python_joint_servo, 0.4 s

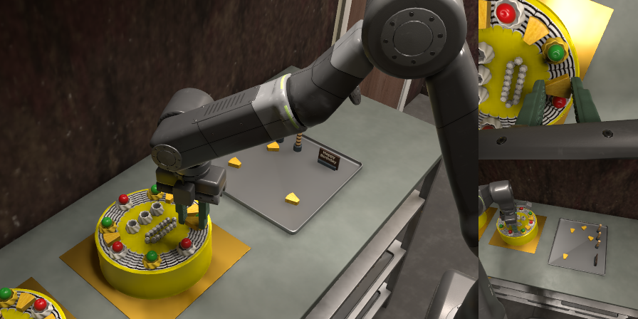R joints -17 44 78 0 58 92, 596 95 127, 0 -1 -100, -97 -25 0, 28. Torso joints 438. Base. Camera 206 617 813, 38 -67 -64, -85 -52 3
arm.servo_j([-0.296, 0.760, 1.369, -0.006, 1.015, 1.614])
arm.gripper.move(0.028)
torso.move(0.438)
base.move(0.000, 0.000, 0.000)

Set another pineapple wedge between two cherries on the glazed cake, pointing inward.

arm.servo_j([-0.295, 0.763, 1.372, 0.003, 1.004, 1.617])
arm.gripper.move(0.027)
